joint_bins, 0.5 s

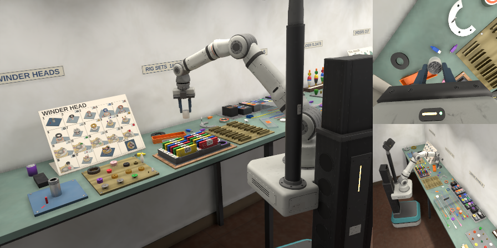R joints -31 37 74 -4 66 56, 616 320 126, 9 -3 -100, -38 -92 -1, 37. Torso joints 383. Base. Camera -875 728 509, 93 -25 -28, -29 -95 -8

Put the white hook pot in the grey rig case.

115 75 215 125 97 165 74 128 128 128 128
